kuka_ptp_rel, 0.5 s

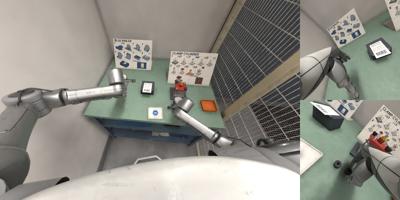R joints 3 34 -34 106 1 -65 54, 536 -289 20, 0 1 -100, 99 -15 0, 16, tips 15 29 134, 16 73 135, 7 48 73, -11 44 65. L joints 59 42 -77 111 29 -79 88, 643 82 209, 0 0 -100, -100 0 0, 104, tips 9 10 133, 25 -112 135, 6 -113 135, -11 -113 131. Torso joints 867. Base. Camera 127 -12 755, 57 -9 -82, -16 -99 0

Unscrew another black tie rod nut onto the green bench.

R: PTP_REL {A1 0.78, A2 0.22, A3 1.15, A4 4.34, A5 0.49, A6 -6.18, A7 0.56}
R: GRIP(17.2)
R: SET_thumb({thumb_x -0.3, thumb_y -1.8, thumb_z 0.0})
R: SET_index({index_x 0.0, index_y 1.1, index_z 0.0})
R: SET_middle({middle_x -0.6, middle_y -0.1, middle_z 3.3})
R: SET_ring({ring_x -0.7, ring_y -0.2, ring_z 3.6})
